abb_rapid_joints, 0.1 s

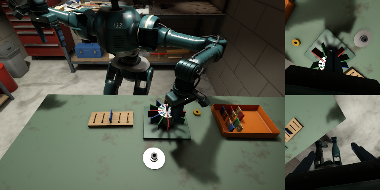R joints 123 43 -85 112 -57 106 -106, 344 -157 309, 0 0 -100, 0 -100 0, 110. L joints 93 85 -85 102 92 -97 70, 385 468 130, 0 0 -100, 80 -61 0, 3. Torso joints 340. Base. Camera 801 503 598, -67 -30 -67, -41 91 0
T_ROB_R: MoveAbsJ [122.7,43.5,-84.8,111.8,-56.7,105.6,-105.9], vmax, fine, tool0;
T_ROB_R: g_MoveTo 110.0;
T_ROB_L: MoveAbsJ [92.7,85.4,-85.1,102.5,91.6,-97.3,69.9], vmax, fine, tool0;
T_ROB_L: g_MoveTo 2.7;
Set_torso [340.3];
Set_base [0.0,0.0,0.0];

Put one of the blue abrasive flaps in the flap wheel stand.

T_ROB_L: MoveAbsJ [92.5,85.4,-85.2,102.4,91.5,-97.0,69.7], vmax, fine, tool0;
T_ROB_L: g_MoveTo 0.0;
Set_base [-0.2,-0.1,0.0];
